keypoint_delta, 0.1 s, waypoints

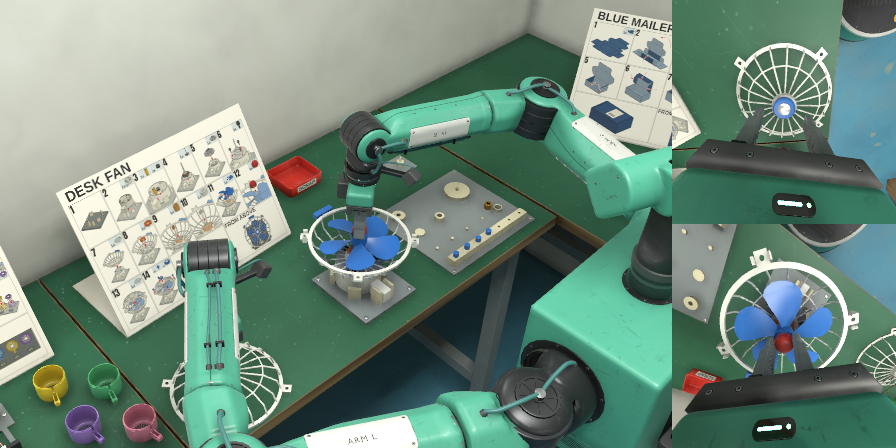R 61 1020 1170, -1 100 -1, -12 -1 -99, 25. L -179 1068 900, 1 100 1, 45 0 -89, 58. Base. Camera 1168, 1 65 76, 100 -1 0

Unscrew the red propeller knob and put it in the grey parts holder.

R499499500514500507491501494 L501501500499499500499499500 B500499500
